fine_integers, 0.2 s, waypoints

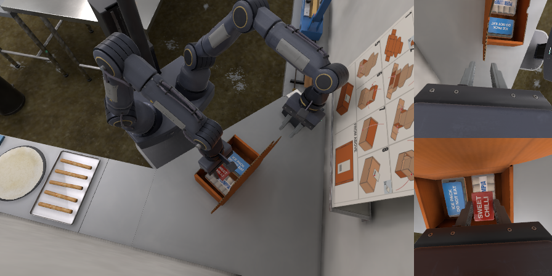R 491 -70 124, 27 2 -96, 6 -100 0, 41. L 556 169 225, -1 -34 -94, -100 -7 4, 30. Base. Camera 649 -256 948, -32 26 -91, 66 75 -2
49107,-7002,12399,-30964,-978,-4322,4095,55589,16895,22462,20992,-19415,3310,3020,0,0,0

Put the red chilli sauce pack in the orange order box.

49120,-7138,12331,-30969,-978,-4320,3498,55613,16776,22480,20999,-19415,3310,3020,5,-3,2
